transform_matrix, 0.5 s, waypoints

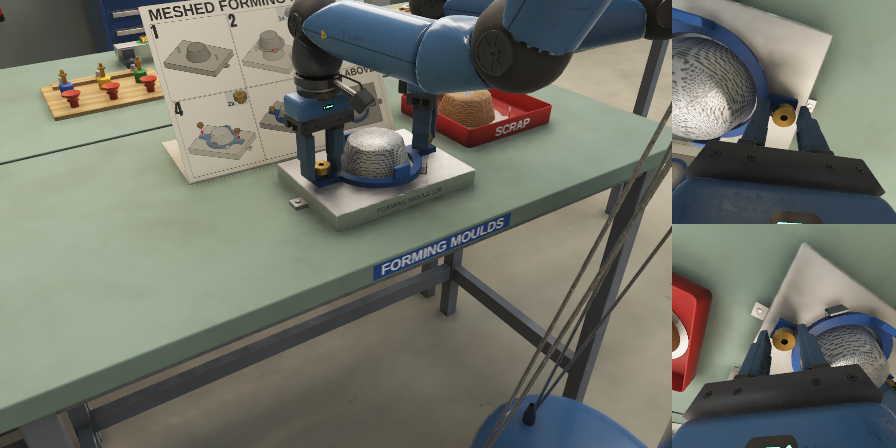R 421 -108 58, 1 0 -100, -18 98 0, 39. L 520 71 58, 0 0 -100, 43 90 0, 39. Base. Camera 87 752 478, 43 -72 -55, -86 -50 -2
right matrix: -0.983 -0.182 0.006 0.421 -0.182 0.983 -0.002 -0.108 -0.006 -0.003 -1.000 0.058; gripper: 0.039
left matrix: -0.904 0.427 0.001 0.520 0.427 0.904 0.003 0.071 0.001 0.003 -1.000 0.058; gripper: 0.039
base: 0.000 0.000 0.000

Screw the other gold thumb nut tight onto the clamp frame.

right matrix: -0.634 -0.773 -0.001 0.421 -0.773 0.634 -0.001 -0.108 0.001 0.000 -1.000 0.059
left matrix: -0.968 -0.250 0.000 0.520 -0.250 0.968 -0.005 0.071 0.001 -0.004 -1.000 0.058
base: 0.000 0.000 0.001
